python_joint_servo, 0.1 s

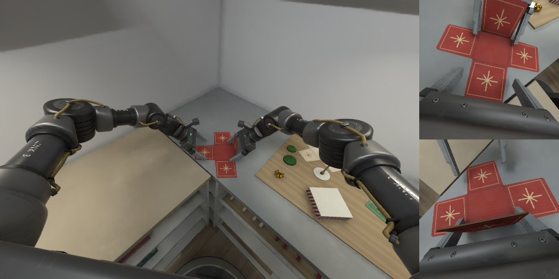R joints 79 7 -111 44 -38 43 -137, 640 -22 817, -11 67 -74, 99 17 0, 109. L joints 80 31 -107 78 -30 18 -118, 617 112 834, 12 -66 -74, -99 -17 0, 110. Torso joints 724. Base. Camera 127 11 1421, 68 10 -73, 14 -99 0
right.servo_j([1.378, 0.128, -1.942, 0.763, -0.668, 0.750, -2.383])
right.gripper.move(0.109)
left.servo_j([1.401, 0.535, -1.868, 1.360, -0.530, 0.315, -2.054])
left.gripper.move(0.110)
torso.move(0.724)
base.move(0.000, 0.000, 0.000)

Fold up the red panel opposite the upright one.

right.servo_j([1.372, 0.122, -1.951, 0.747, -0.668, 0.757, -2.384])
left.servo_j([1.399, 0.568, -1.875, 1.362, -0.529, 0.338, -2.078])
